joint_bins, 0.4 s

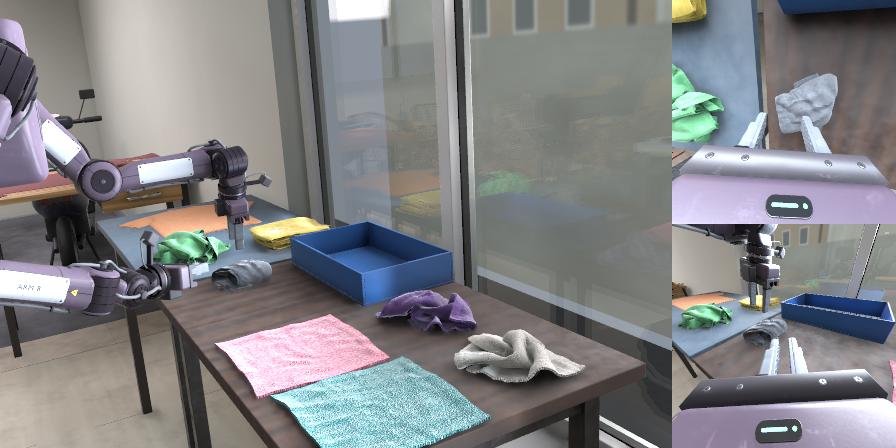R joints -32 3 -20 101 -14 9 163, 401 24 117, 82 55 -14, 57 -82 7, 13. L joints 33 1 6 61 -84 -104 -107, 558 228 106, 2 21 -98, -9 -97 -21, 50. Torso joints 847. Base. Camera 46 -1353 544, 44 87 -25, 88 -47 -8

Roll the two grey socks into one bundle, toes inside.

128 128 128 128 128 128 128 30 141 137 106 107 177 168 104 204 128 128 128 128
